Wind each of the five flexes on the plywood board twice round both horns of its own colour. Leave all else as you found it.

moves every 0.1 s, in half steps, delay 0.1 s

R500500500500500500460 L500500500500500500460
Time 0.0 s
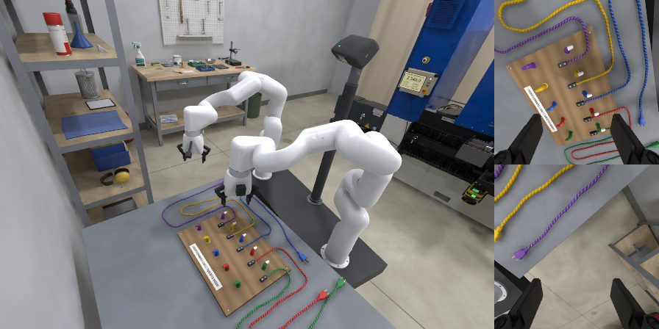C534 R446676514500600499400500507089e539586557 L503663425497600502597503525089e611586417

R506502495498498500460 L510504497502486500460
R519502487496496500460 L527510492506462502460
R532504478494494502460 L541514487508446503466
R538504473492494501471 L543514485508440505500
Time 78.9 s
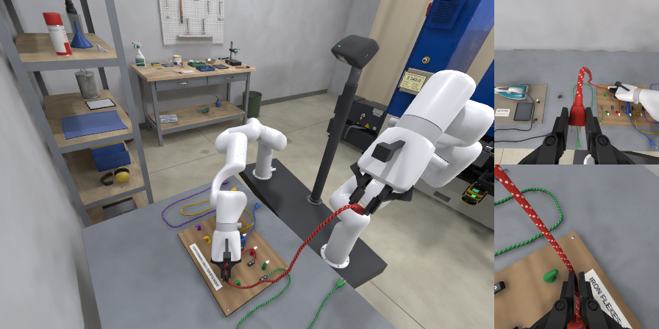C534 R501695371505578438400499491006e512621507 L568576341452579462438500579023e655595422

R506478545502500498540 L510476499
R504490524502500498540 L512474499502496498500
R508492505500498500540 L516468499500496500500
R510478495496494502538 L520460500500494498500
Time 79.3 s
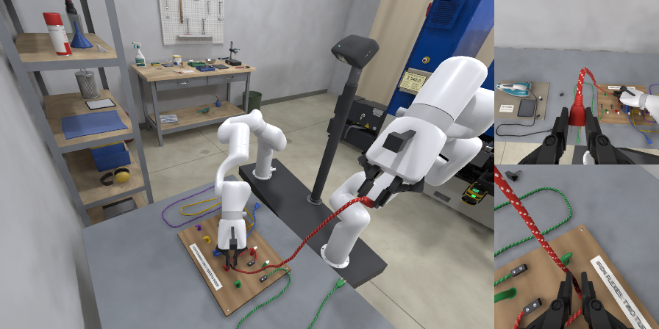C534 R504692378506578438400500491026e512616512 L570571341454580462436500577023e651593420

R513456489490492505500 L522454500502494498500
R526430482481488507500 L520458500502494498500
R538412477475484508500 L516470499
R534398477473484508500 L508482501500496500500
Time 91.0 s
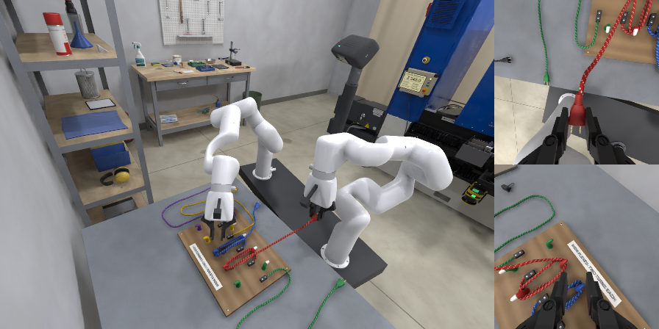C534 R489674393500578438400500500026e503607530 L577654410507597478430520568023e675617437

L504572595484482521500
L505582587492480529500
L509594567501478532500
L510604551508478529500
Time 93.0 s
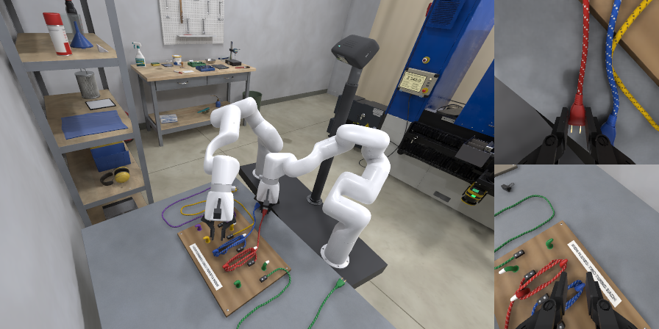C534 R489674393500578438400500500026e503606530 L540707463497598483402500518029e644616470

hold
hold
L500478500
L500450500
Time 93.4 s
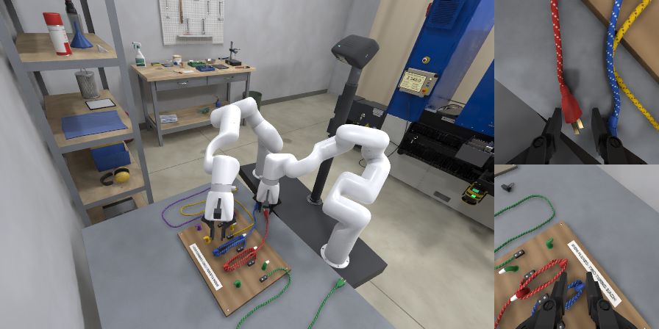C534 R489674393500578438400500500026e503606530 L540707462497598483402500518042e644615469

L498420500
L498404500
L498398500e513496487
L500406500
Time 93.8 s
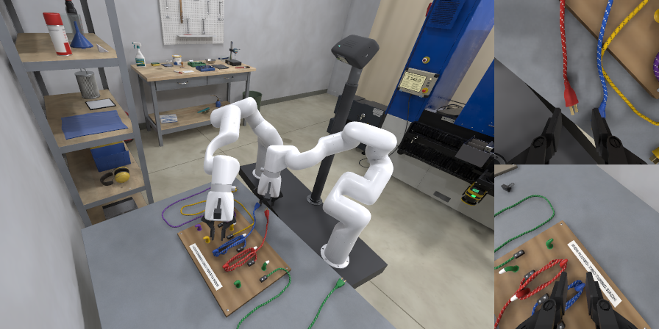C534 R489674393500578438400500500026e503606530 L540691462496599484402499519042e648614466

L500434500
L500466500
hold
hold
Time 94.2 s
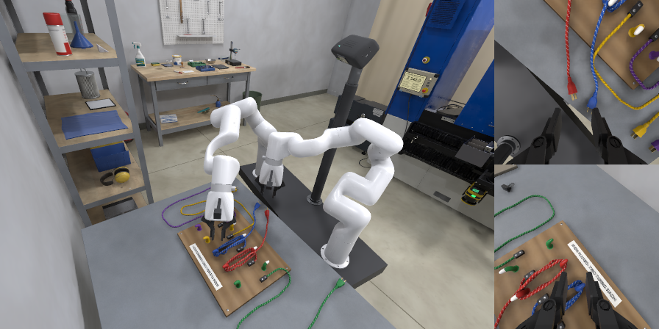C534 R489674393500578438400500500026e503606530 L540680462497599483402500519042e649613465

hold
L500500498
L499494490498500500500
L498480470498502502500
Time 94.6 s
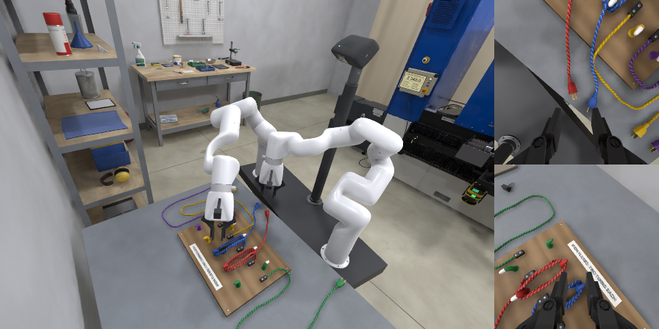C534 R489674393500578438400500500026e503606530 L540679462497598483402500519042e648613465

L499460444496502504500
L503442418494504504500
L511430395494506504500
L524422372494506502500
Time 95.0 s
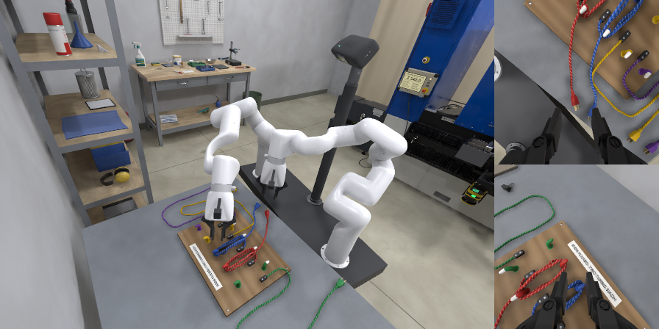C534 R489674393500578438400500500026e503606530 L541669447494598480402498522042e651613462

L544420353494506500500e526496476
L565428345496508496500e530496470
L585442336501508492500e535498465
L603462340505510490500e539502463
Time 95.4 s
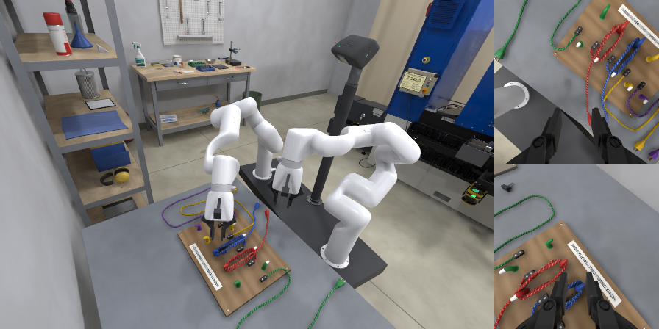C534 R489674393500578438400500500026e503606530 L553654416494598479404500527042e658612457

L619484349509514487500e541504459
L627512366513516485500e541508459
L628534386517520483500e542512457
L624554408521522484500e542514457
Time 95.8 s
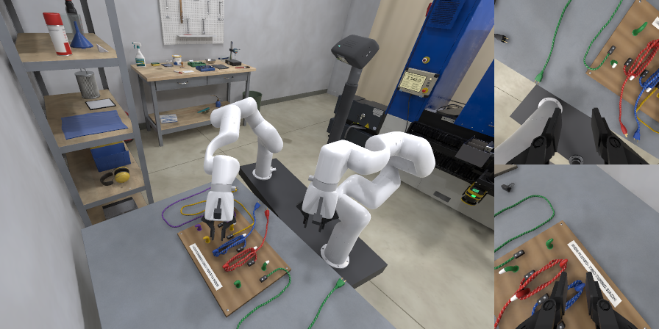C534 R489674393500578438400500500026e503606530 L578655388500599490408504538042e667614448

L614568431523524484500e537516459
L600574450523526486500e535518463
L585574467523526488500e531518464
L568568481521524490500e525516470
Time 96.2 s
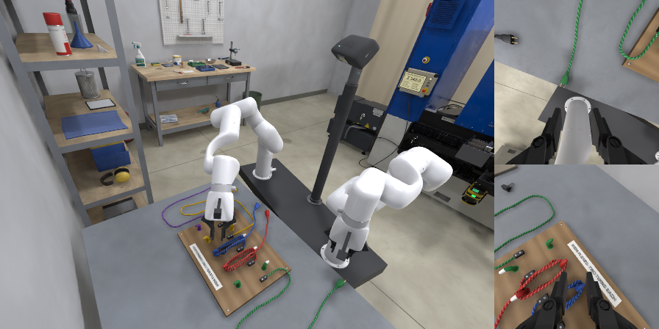C534 R489674393500578438400500500026e503606530 L599669376508599507416503555042e674617440

L555558492517520491500e520514476
L538542497512516495500e515512483
L522526500508510497500e509508489
L510512501
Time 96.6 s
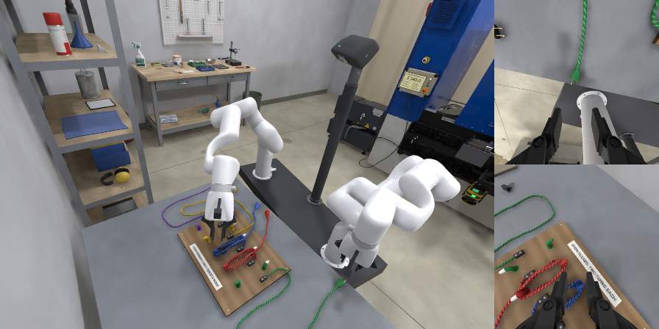C534 R489674393500578438400500500026e503606530 L607678375513598516423499564042e677620437

hold
hold
hold
R504500498
R521500488502498500500e497508492
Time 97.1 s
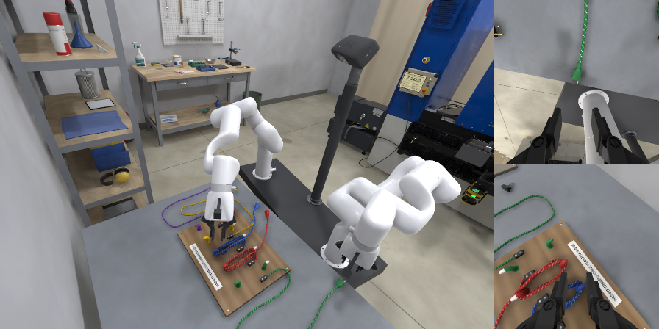C534 R489674393500578438400500500026e503606530 L608679376513598516424500564042e678620436

R546498474502496500500e495516482
R576498458504494500500e499522468
R597496446504494500500e502530456
R609496437504496502500e504540446
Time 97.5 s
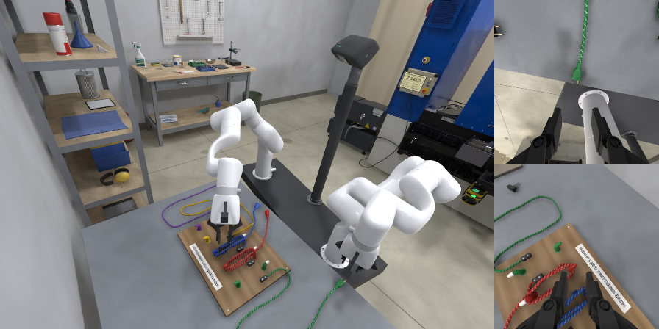C534 R500674387502580440400500497026e503611524 L608679376513598516424500564042e678620436

R612496435502502504500e511548439
R608494430500508504500e517554433
R598494430496516506500e528558430
R578498430492524505500e534560432
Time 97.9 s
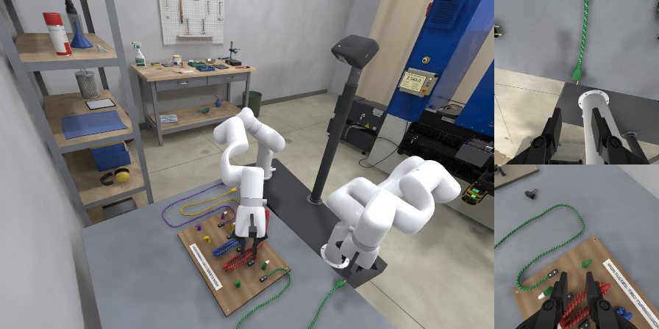C534 R522673374499580440400498499026e506622511 L608679376513598516424500564042e678620436

R563502435488532505500e541562435
R543506439486538503500e545560443
R528512448486540501500e546558450
R515518459486538501500e545552460
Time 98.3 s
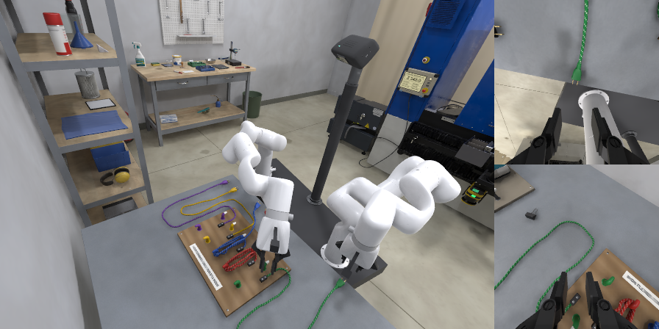C534 R534674361483575437403497522026e515635499 L608679376513598516424500564042e678620437

R507518468486534501500e541544469
R500516478488530501500e534534477
R497514486492522501500e525524486
hold
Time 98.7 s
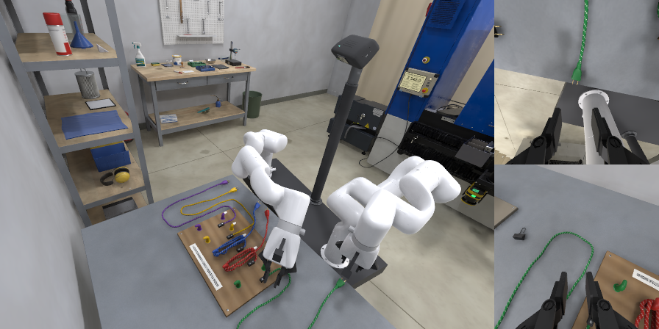C534 R535678355468571437410500544026e522642494 L608679376513598516424500564042e678620437

R498502498498504502500
hold
hold
hold
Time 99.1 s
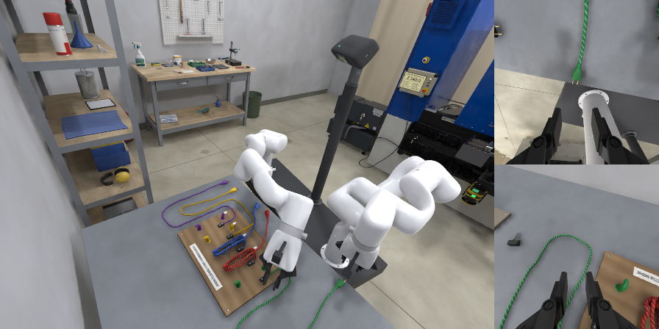C534 R535678354466569437412500547026e523642493 L608679376513598516424500564042e678620436

R500534500500500500497 L500538500500500500504
R500572500 L500574500500498500500
R500600502502502500500 L500596502
R500590500 L500590500e492490503
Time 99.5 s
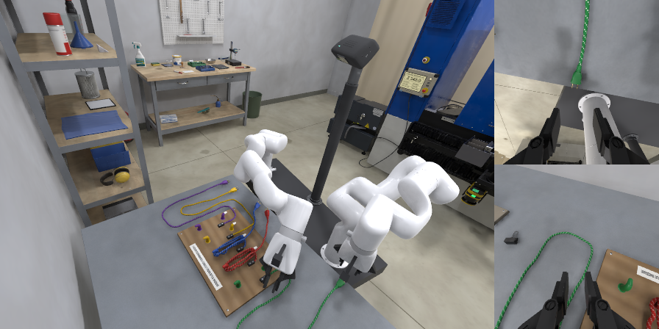C534 R535688354466570437412500547023e522646493 L608688375513598517423500564046e676619437

R504574498 L500582502e492488499
R500572500 L500570502e490486497
R498552502 L500554502
R500534500 L500538502
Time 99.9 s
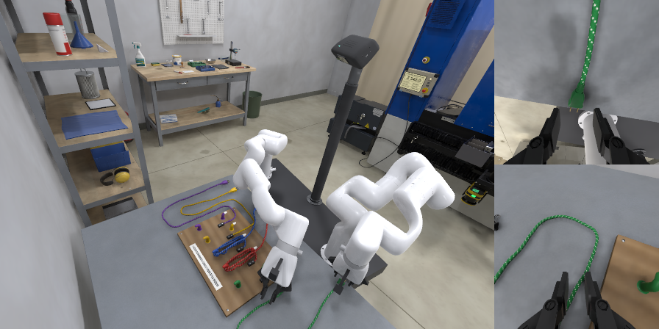C534 R535703354465570437412500548023e522652492 L608704376513598517423499564046e674615436

R504520500 L500520500
R500516500
hold
hold
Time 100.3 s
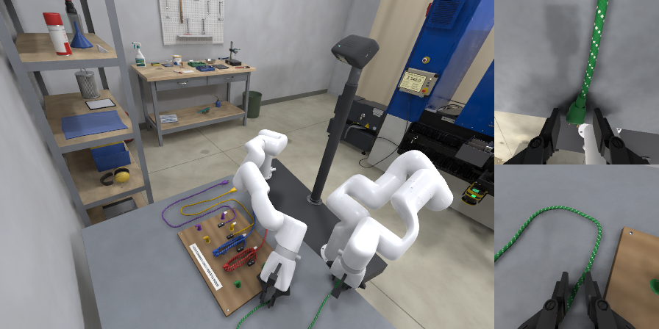C534 R535707354465570437412500548023e523653491 L608708376513598516423500564046e673614435

hold
R500500500500500500477 L500500500500498500460
L500500500500498500460
L500500500500500500460
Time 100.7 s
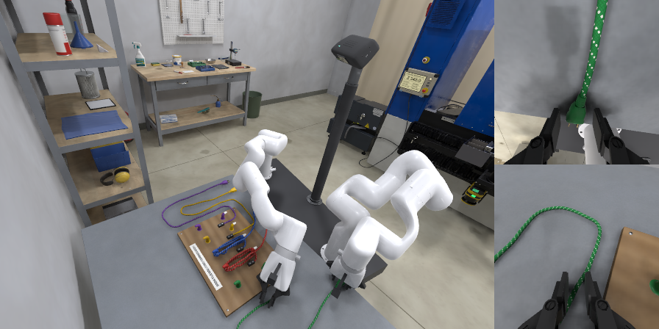C534 R535707354466570437412500548013e523653491 L608708376513598516423500563035e673614436

L500500500500500500473
R502498500 L500496500
R512480497500496500500e500500500 L500474500
R525456492500492500500 L502446498
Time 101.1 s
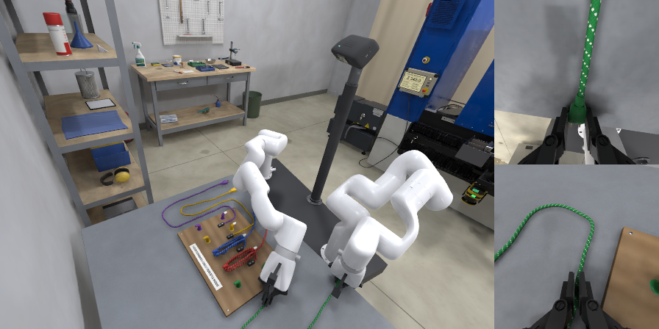C534 R535707354465570437412500548006e522653491 L608707376513598516423500563023e674615436

R541426489498486500500 L506424495496502504500
R553410488498484500500 L513414493493506507500e528560530
R561402489500480500500 L519410489491508507500e526562528
R565404491502478500500 L525410486491508507500e518550522
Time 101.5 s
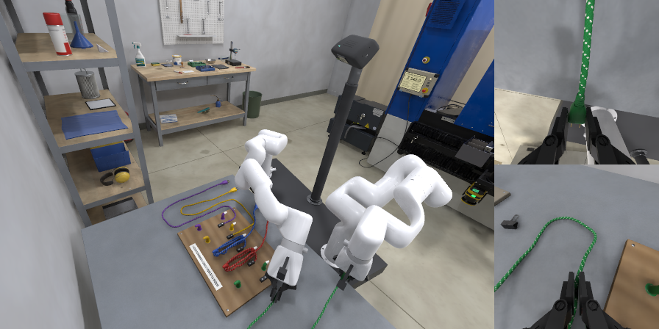C534 R544691352472569433408500539006e525648491 L609692375510599511424500565023e679627443

R568406499500476500500 L532410482491506509500e511540519
R577412512498472498500 L536412481491506509500e507532515
R585436537498468498500 L536412479491506509500e505522508
R582460559500468500500 L532412478489506509500e504512500
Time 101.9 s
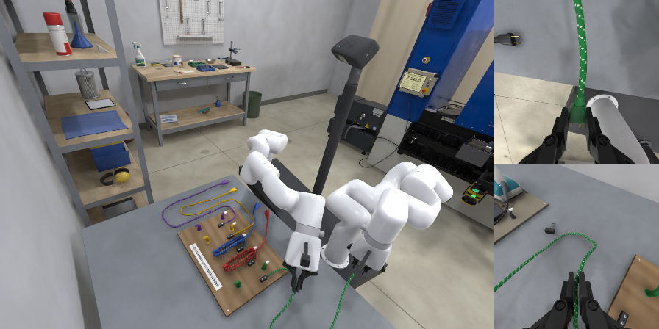C534 R559673353485569429402500521006e525641493 L616674371504600504427500569023e681634447

R572486580502470500500 L520412478491508509500e503498490
R565500595502470498500 L508410481491508509500e501486482
R547508608502474498500 L491408481491506509500e500474476
R535514613504476498500e426476552 L479408482489506509500
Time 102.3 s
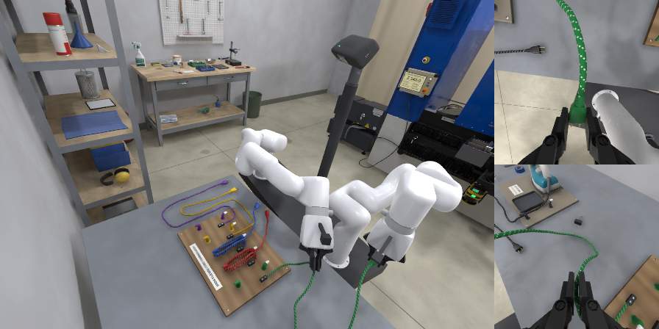C534 R573670370500569427400500500006e510634501 L619655367496600497431500572023e681632444

R529514617504476500500e429480556 L467412485491508509500
R519516618504478500500e433480561 L461414485489508511500
R507520617502480500500e434482567 L453418486491506511500
R495528616504482500500e436490571 L449420488491506513500
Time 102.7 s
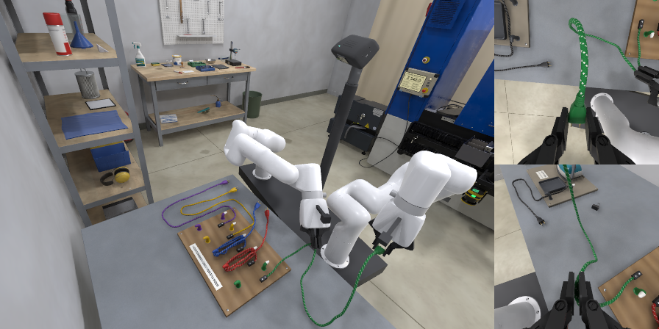C534 R578672394511570429401500485006e497629514 L612638364489599490435500576023e680624438

R479542609504484500500 L443424489491506511500
R470554600504488498500 L441426489491508513500
R459566591502490498500 L437430491491508511500
R447568582502492500500e450520572 L439430491491506511500
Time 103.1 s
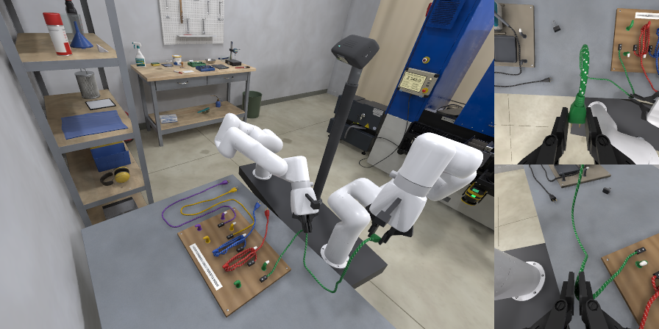C534 R574681415518570431403500475006e485629528 L600622362480597485438500579023e676616432

R436568575504496500500e454522577 L436430493491506511500
R425560564e459518581 L435432491491506513500
R410542551502502500500e469510588 L435432491491506513500
R394526542504506500500e476504592 L434430493491506513500
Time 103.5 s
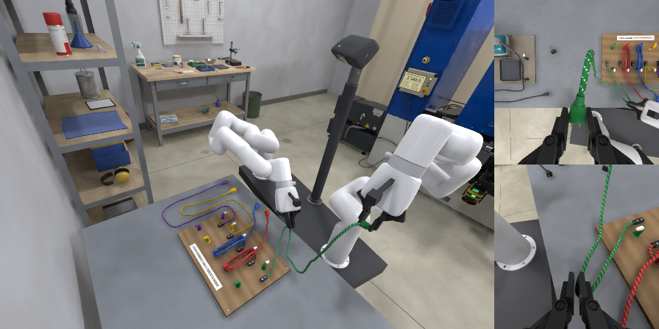C534 R560694429520571432404500472006e476633545 L587608360472594480442500581023e671608427

R387508527504508500500 L434430493491508513500
R388500515504508500500 L437430491491508513500
R401494506502508500500 L440436493493506511500
R415494503502510500500 L448444496493504511500
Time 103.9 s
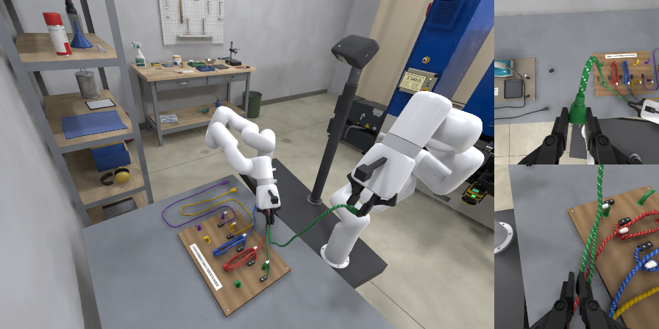C534 R538695434516572432403500477006e474633560 L574593358463590477446500584023e664601422

R451496506 L468466497
R479500508 L488486499498502504500
hold
hold
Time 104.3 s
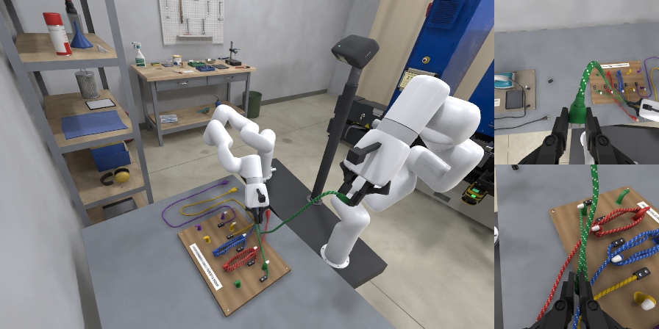C534 R530694433515571431402500479006e474633563 L568588358459588475448500585023e661599421

hold
hold
hold
hold
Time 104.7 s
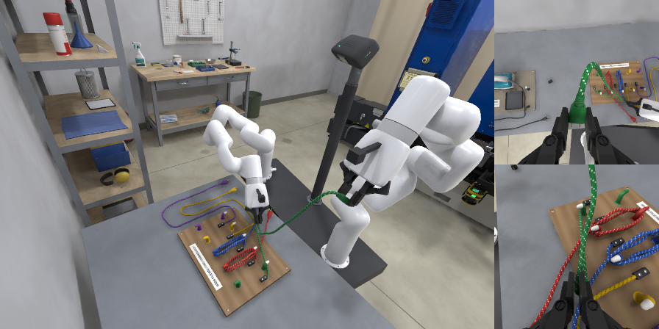C534 R529694433515571431402500479006e474633563 L569588358459588475448500585023e661599421

L502498502
hold
L502498500
hold
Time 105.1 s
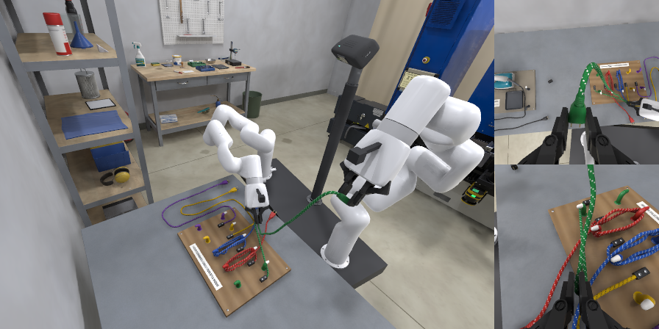C534 R529694433515571431402500479006e474633563 L569588358459588475448500585023e661599421

hold
hold
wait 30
R483476493504506500500 L499486490498496504500
R466452471504508500500 L500470478495494508500
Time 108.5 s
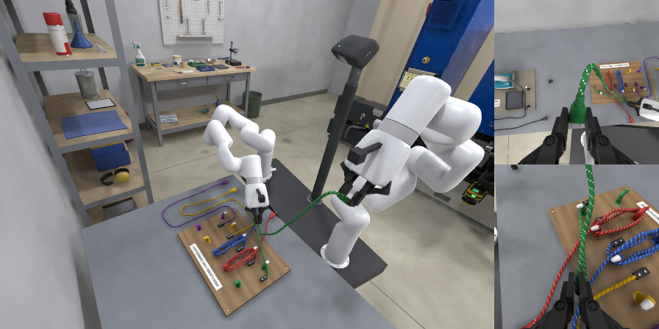C534 R529694432515571431402501480006e474633562 L569587357459587474447500585023e661599421

R448430448502510502500 L501452466493492509500
R441432431500510502500e504492472 L501446458493490509500
R432438424496512500500 L499448458495490508500
R426452422496512500500 L499456460495492508500
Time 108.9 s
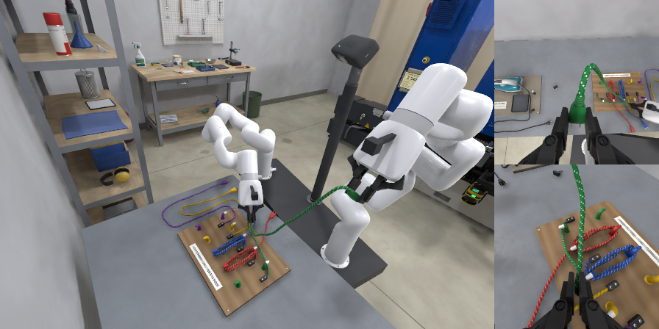C534 R517680420509571430401500487006e476630558 L569577349456584469442500581023e656596419

R427468416496510500500 L499464466494494505500
R429486410498510500500 L498472470496494506500
R435500405498508500500e504530424 L498480476496494506500
R446506397498506502500e509540416 L500484476496496506500
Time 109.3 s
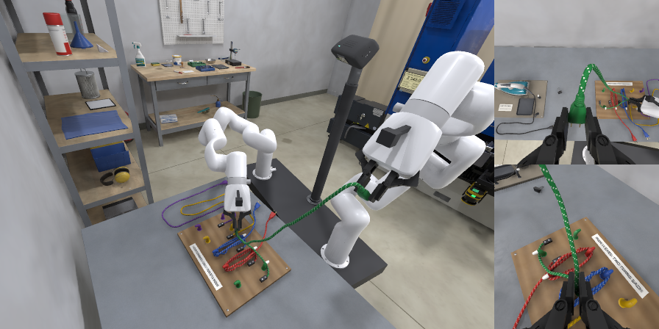C534 R503676401505570429400500493006e476633545 L569571343454581464439500579023e653594418

R460514394 L500490480496496504500
R471520391496502500500 L495498484498498504500
R480536396496500500500 L493510489
R485554407 L493522493498502504500
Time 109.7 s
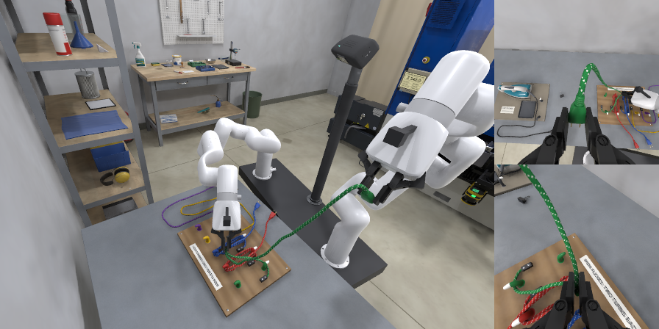C534 R496680380505570429400501493006e481642526 L568570339452579462437500578023e652594418

R490564431496500502500 L486534499e526514500
R488572451 L486538501498504502500
R491574467e517550467 L486536503500504502500
R498568472e518548471 L490528501
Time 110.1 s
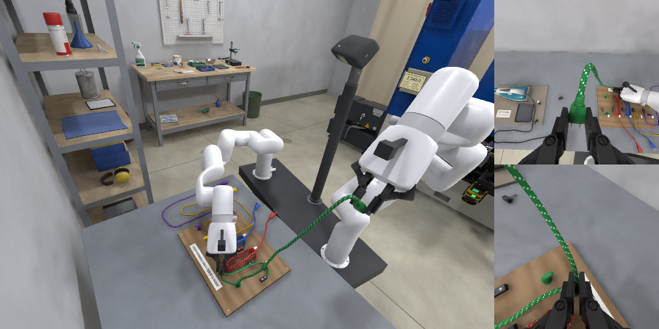C534 R494694368505569428400501493006e487653515 L565577339451579462439500579023e657596418

R511544463498498502500 L496518500498502502500
R522522452498496502500 L502510494498500502500
R538506449500494500500 L509498493500498502500
R546500452500494500500 L511488493500496500500
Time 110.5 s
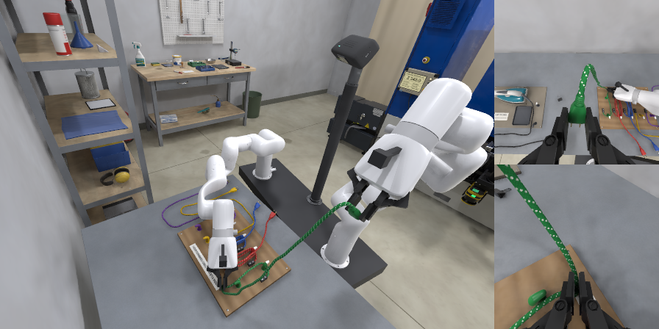C534 R498700360508568428401500490006e495659506 L565580339450578462439500580023e659597418

R555498464500494500500 L512480495500494500500
R562494483500492500500 L516472495500494500500
R558480507498494502500 L516470497502496498500
R548468526498494500500e470474524 L514470497502496498500
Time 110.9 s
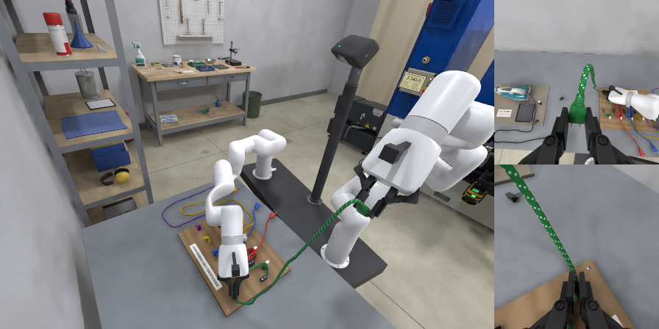C534 R509698356511568428401500485006e500658502 L568575338452578461437500577023e656596418

R531464543e457470537 L512472501
R512472549502498498540e457472541 L512472501500496500500
R503482534502500500540 L512472501500496498500
R503492514502498500540 L512470501500496498500
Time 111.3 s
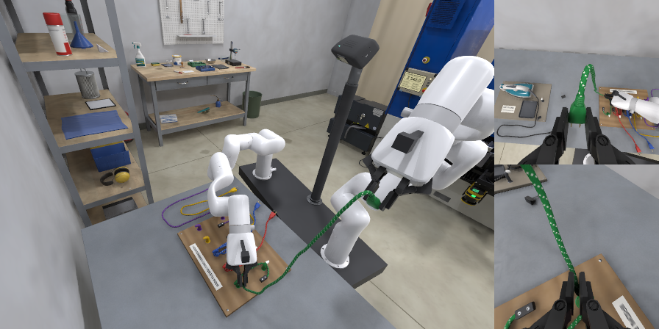C534 R513692364511568427401500484016e492653509 L571569338453579460435500576023e653594417

R508486499498496500540 L518460499502496498500
R504470494492496501500 L522452502502494498500
R515446491484494503500 L520452504502494498500
R525430490478492504500 L516464503
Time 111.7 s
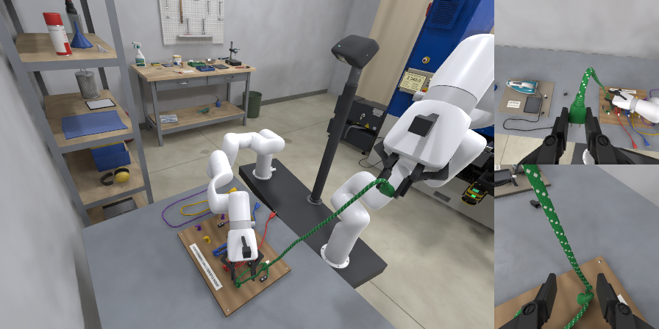C534 R515687363513564424402498481056e492651510 L574561338456580460432500574023e646591416

R525414488474492504500e498488506 L510478499
R527404486469490506500e500492502 L506488498500498500500
R531396484467488505500e502492498
R531396484467488505500e506492495
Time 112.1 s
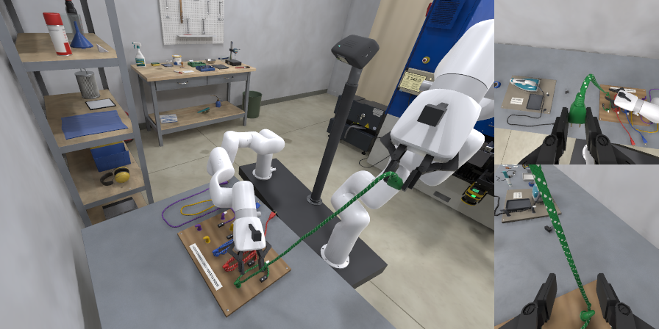C534 R521668360516548414404490476056e491649510 L575558338458581460432500573023e643590415

R533394485468488503500e511494491
R533396485468488503500e513498487
R530400482466490503500e520502482
R532400478466490503500e528506474
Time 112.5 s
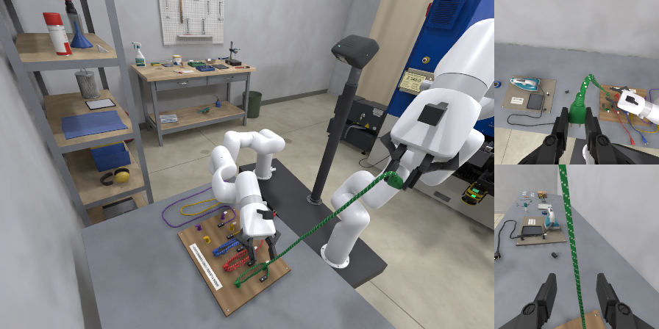C534 R527646357523528407406481471056e494648508 L576558338458581460432500573023e643590415

R536402473468488501500e539512465
R537404467470490502500e552514458
R537414459480494500500
R536424455
